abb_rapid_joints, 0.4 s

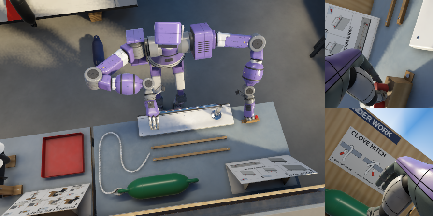R joints 132 55 -109 142 22 -82 98, 500 -136 360, 57 0 -82, 82 0 57, 48, tips 15 15 124, 21 78 125, 4 78 125, -13 79 121. L joints -38 101 15 100 1 -19 62, 454 494 75, 21 45 -87, -91 42 0, 4, tips 15 -34 124, 16 -61 125, 6 -44 69, -10 -40 61. Torso joints 464. Base. Camera 936 -122 1689, -37 2 -93, 14 99 -3
T_ROB_R: MoveAbsJ [131.6,54.7,-108.9,141.8,21.9,-81.8,98.3], vmax, fine, tool0;
T_ROB_R: g_MoveTo 47.7;
T_ROB_R: Set_thumb [15.5,15.5,124.1];
T_ROB_R: Set_index [21.1,78.1,125.2];
T_ROB_R: Set_middle [3.6,78.2,125.0];
T_ROB_R: Set_ring [-12.7,78.9,121.5];
T_ROB_L: MoveAbsJ [-38.4,100.7,15.2,100.2,0.5,-19.2,61.9], vmax, fine, tool0;
T_ROB_L: g_MoveTo 4.0;
T_ROB_L: Set_thumb [15.2,-33.5,124.3];
T_ROB_L: Set_index [15.8,-61.2,125.2];
T_ROB_L: Set_middle [6.4,-43.8,68.9];
T_ROB_L: Set_ring [-9.9,-40.4,60.9];
Set_torso [464.1];
Set_base [0.0,0.0,0.0];

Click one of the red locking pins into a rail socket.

T_ROB_R: g_MoveTo 48.0;
T_ROB_R: Set_thumb [15.4,15.5,124.1];
T_ROB_R: Set_index [21.1,78.1,125.1];
T_ROB_R: Set_ring [-12.8,79.0,121.5];
T_ROB_L: MoveAbsJ [-15.6,101.9,-4.0,104.0,10.9,-19.1,53.4], vmax, fine, tool0;
T_ROB_L: g_MoveTo 0.0;
T_ROB_L: Set_thumb [16.4,-45.0,120.8];
T_ROB_L: Set_index [17.5,-49.2,121.4];
T_ROB_L: Set_middle [6.4,-43.8,65.5];
T_ROB_L: Set_ring [-9.9,-40.9,58.3];
Set_base [-0.2,0.1,0.0];
